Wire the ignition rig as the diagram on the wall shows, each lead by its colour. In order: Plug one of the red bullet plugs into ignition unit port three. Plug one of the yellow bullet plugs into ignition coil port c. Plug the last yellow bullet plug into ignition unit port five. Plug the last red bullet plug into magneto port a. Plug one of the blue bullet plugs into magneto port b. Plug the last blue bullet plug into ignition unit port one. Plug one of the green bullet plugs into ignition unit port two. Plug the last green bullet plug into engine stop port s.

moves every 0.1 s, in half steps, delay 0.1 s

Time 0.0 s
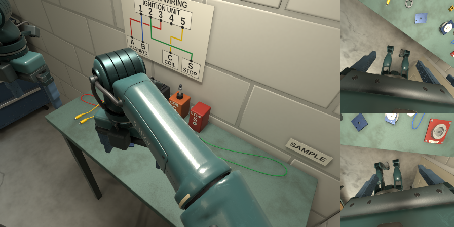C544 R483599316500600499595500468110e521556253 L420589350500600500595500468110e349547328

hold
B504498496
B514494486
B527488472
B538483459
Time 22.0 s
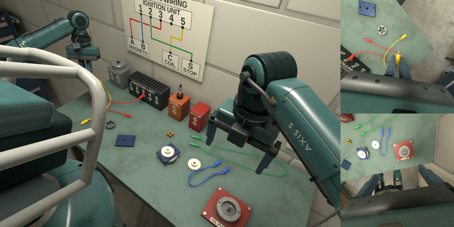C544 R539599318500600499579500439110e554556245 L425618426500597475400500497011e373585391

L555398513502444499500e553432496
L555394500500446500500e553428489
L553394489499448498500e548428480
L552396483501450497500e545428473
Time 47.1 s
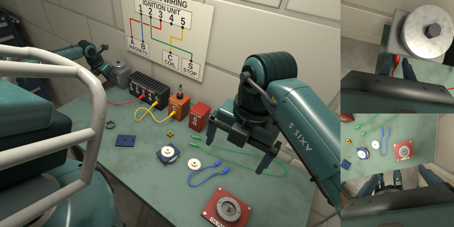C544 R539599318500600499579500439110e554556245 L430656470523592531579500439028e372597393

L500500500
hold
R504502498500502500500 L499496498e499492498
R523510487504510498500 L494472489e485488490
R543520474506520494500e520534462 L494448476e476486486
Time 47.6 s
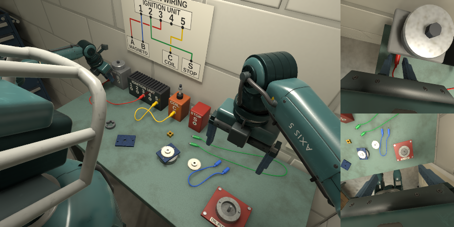C544 R540599317500600500578500438110e555557244 L429655469523592531579500439028e371595393

R559528463509528491500e528552451 L514446456498502501500e476484486
R569532460510534490500e522554445 L543460437e488486491
R573534458510534490500e520558446 L566480429498504501500e501486497
R566532459508532489500e518560454 L578494425498504501500e515486506
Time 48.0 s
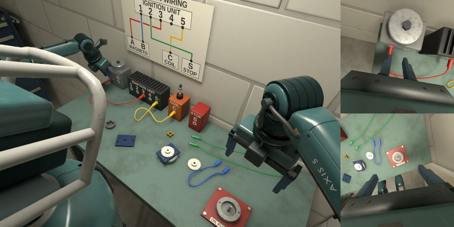C544 R553606309507600506562500422110e560569232 L435645458523592530579500438028e368592390

R559528465506528490500 L584500424498504501500e523484508
R546520472504522491500 L585500426496504500500
R525510484502512495500 L585500426496504500500
R507504496 L583502427498506501500
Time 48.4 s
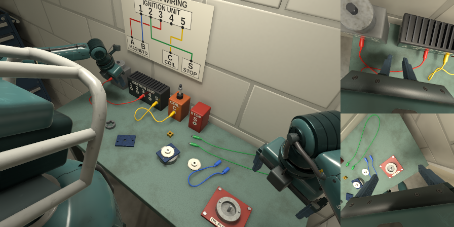C544 R565611302515598508546500411110e562578226 L453644442523593528577500436028e375589393

L584500424498506501500e553476514
R500500500500500500500 L584500424498504501500e561470512
L584500424498504501500e568474511
L585500426496504500500e571480509
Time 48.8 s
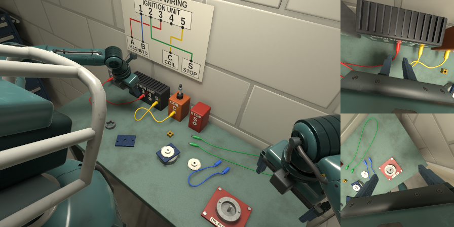C544 R565611302515598508546500411110e562578226 L471645425523594526574501433028e388583396

L583498427496504500500e576480506
L581498428498506501500e579482502
L582500425498506501500e583484498
L584500424498504501500e587486493
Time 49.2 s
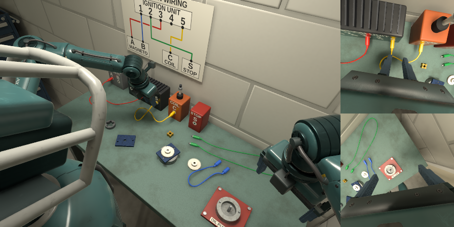C544 R565611302516598508546500411110e562578226 L489644409522595524572500431028e406579396

L582500425498504501500e589488488
L582500425498504501500e588490481
L582500425498504501500e589494476
L584500424498506501500e588498470
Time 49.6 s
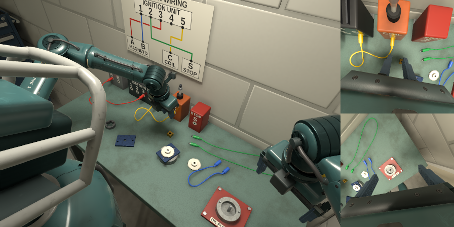C544 R565611302515598508546500411110e562578226 L508645392522595522570500429028e426577392

L584500424498506501500e590502464
L582500425497504499500e587504459
L582498425497504499500e584506454
L580498426498504501500e583512448
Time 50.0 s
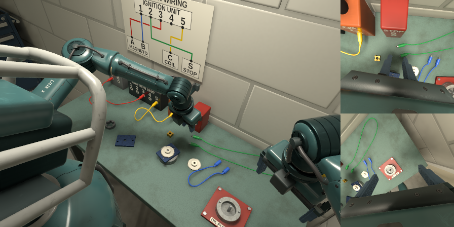C544 R565611302515598508546500411110e562578226 L526645375521596520568500426028e445578383

L583500427498504501500e583516439
L581504428498504501500e578522434
L572518435498506501500e569532439
L557538446498506501500e557536446
